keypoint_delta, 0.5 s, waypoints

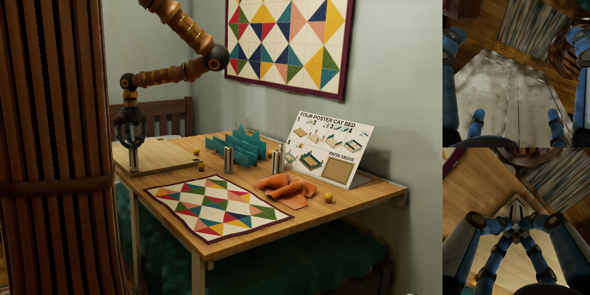R -396 491 1664, 0 100 0, -54 0 84, 24, tips 0 -21 178, 22 0 177, 0 22 178, -22 0 177. L -1023 355 1888, 0 100 0, 98 0 20, 195, tips 0 110 179, 110 0 179, 0 -110 179, -110 0 179. Base. Camera 645, 0 29 96, 100 -2 0

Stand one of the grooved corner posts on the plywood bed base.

R500509499492500514508500488t500522486i468500478m501468479r531499479 L500500500500500500500500500 B500500500
